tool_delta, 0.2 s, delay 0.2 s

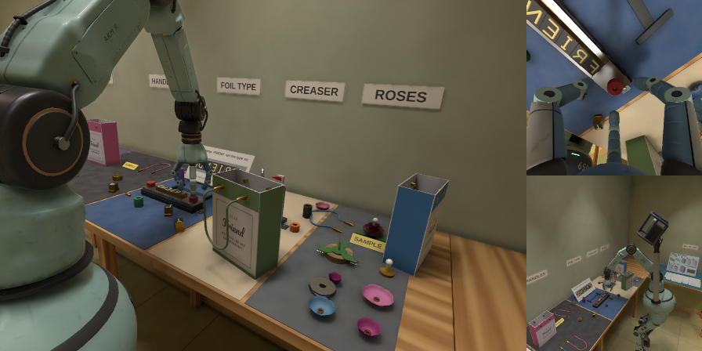R -207 324 834, 0 100 -1, 97 -1 -26, 66, tips 0 -41 146, 36 20 146, -35 20 146. Base. Camera 396, 2 31 95, 100 -5 0

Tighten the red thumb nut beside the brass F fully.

R478502432501515503508t500496500i503502500m496503500 B500500500
